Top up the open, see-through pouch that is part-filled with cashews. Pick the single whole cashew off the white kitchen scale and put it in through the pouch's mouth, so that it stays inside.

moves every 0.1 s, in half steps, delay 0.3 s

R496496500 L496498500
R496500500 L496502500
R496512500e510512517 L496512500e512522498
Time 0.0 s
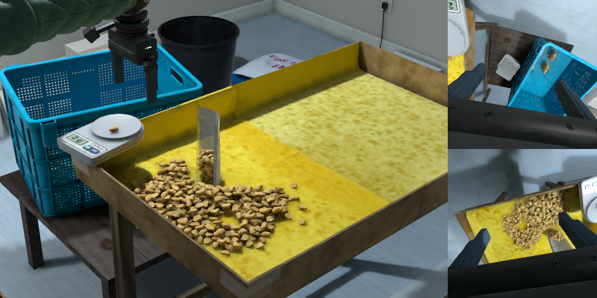C531 R458671598500600500436500577110e395601488 L380674730500600500436500577110e261635772

R496526500e510528517 L498526500e512536498
R498538500e510538517 L498540502e512546498
R498546502e512540518 L498548502e512552499
R496544501e510538517 L496544500e512550499
R496536500e508538517 L496536500e512544498
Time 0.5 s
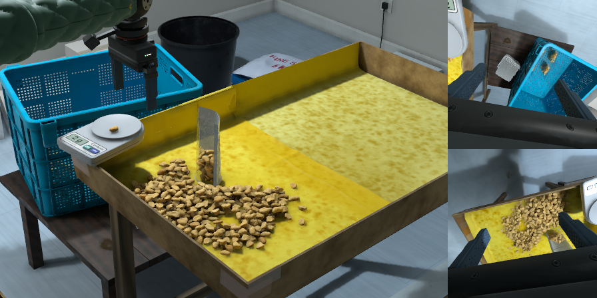C531 R458676598500600500436500577110e395604488 L380679730500600500436500577110e261638772

R496534498e508540515 L496536500e512546498
R496536498e510540517 L496538500e512548498
R496536500e510538517 L496538500e512546498
R498536502e510538517 L498538500e512546498
R498536502e510538517 L498538502e512546498
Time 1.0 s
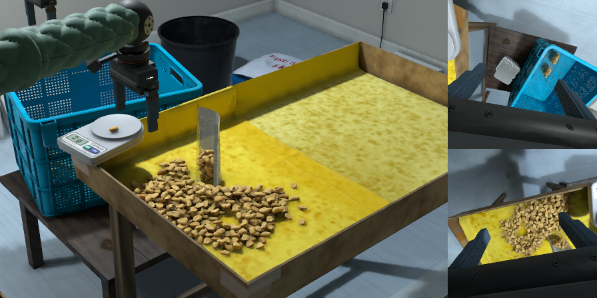C531 R458688598500600500436500577110e395616488 L380691730500600500436500577110e261650772

R496534500e508536517 L496534501e510544497
R496528500e506536515 L496528500e510542497
R496518500e506530517 L496518500e513536496
hold
hold
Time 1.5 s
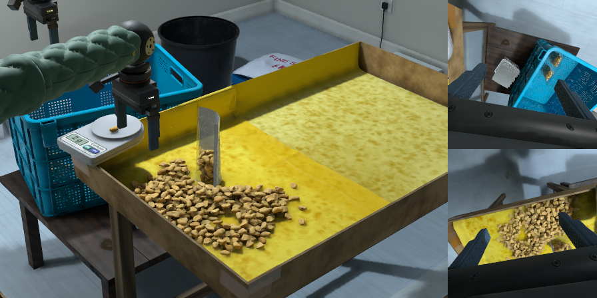C531 R458699598500600500436500577110e395627488 L380702730500600500436500577110e261661772

hold
hold
L498500500
R496498503500500500493
R490500517500498500500
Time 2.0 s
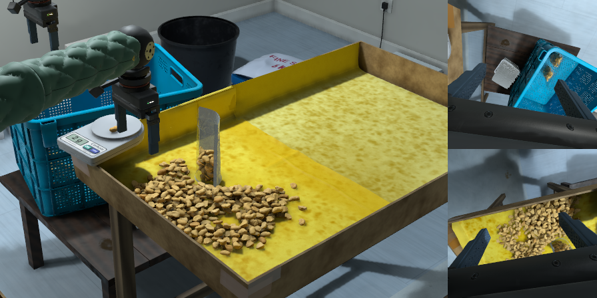C531 R458700598500600500436500577110e395631488 L380704730500600500436500577110e261665771

R483504538500494500474
R475508567500490500500
R471514587500486498480
R468516599500484498500
R466518598500484500480
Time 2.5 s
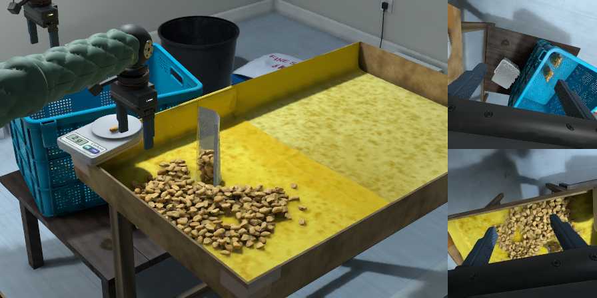C531 R456702604500600500433500575084e396629491 L380704730500600500436500577110e261665771

R466518598500486500500
R466518597502486500495
R464518598502484500500e534502599
R466520597502484500500e543524592
R466524599500484500500e547534594
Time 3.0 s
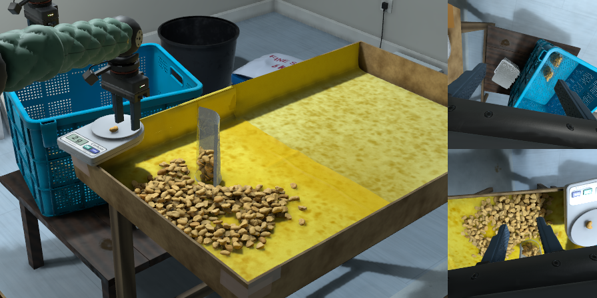C531 R448707631500600499424501565040e401621513 L380704730500600500436500577110e261665771

R468526597500486500500e545544592
R468526595502486498500e535534595
R469526587502486500500e523522594
R473522573502488500500
R479520552502492500500
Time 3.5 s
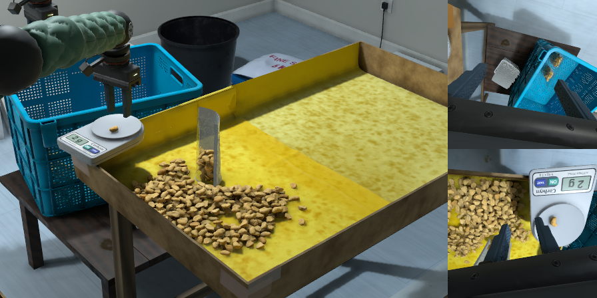C531 R439715657500600499415500553040e410625536 L380704730500600500436500577110e261665771

R486512534
R492506519
hold
hold
hold
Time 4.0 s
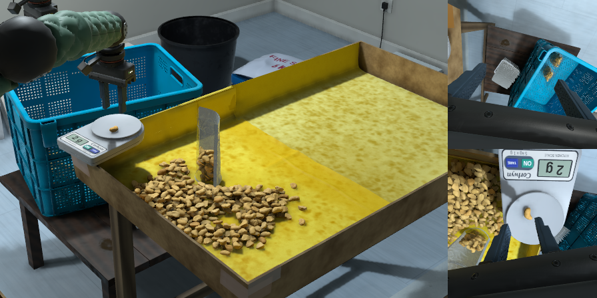C531 R434720673500600500411500546040e413628552 L380704731500600500436500577110e261665771

hold
R498498500
R498496500
R496494500
hold
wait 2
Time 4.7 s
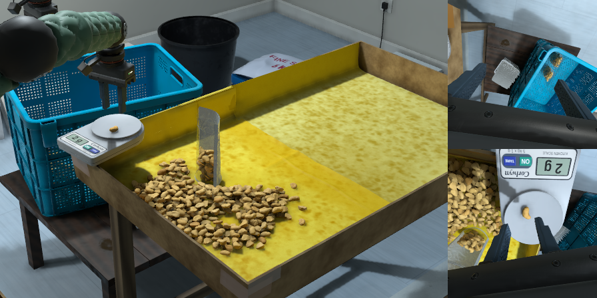C531 R434721674500600500411500546040e413628553 L380704730500600500436500577110e261665771

R495510505
R493526509
R493544509498500498500
R495552505
R496550503
R496538500
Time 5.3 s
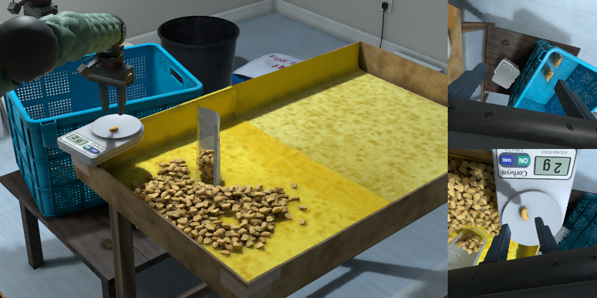C531 R433724675500600500411500546040e413629555 L380704730500600500436500577110e261665771

R498524498
R498512498
R498504500
R498500500
hold
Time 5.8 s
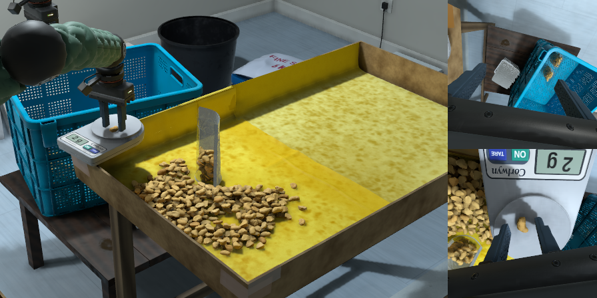C531 R433736676500600500411501546040e415632559 L380704730500600500436500577110e261665771

R498496500500502500473
R498496500
hold
hold
hold
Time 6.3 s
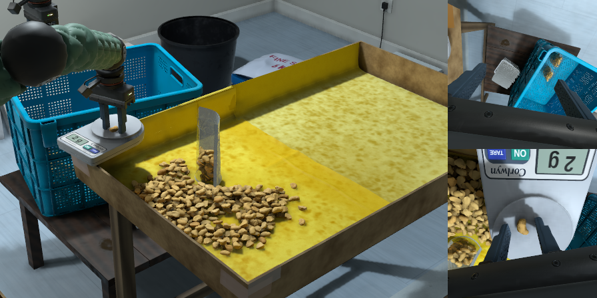C531 R433737676500600500411501546040e416632559 L380704731500600500436500577110e261665771

hold
R498480498500500500497
R504460499500502500500
R520436499502512500497
R539420497502522500500
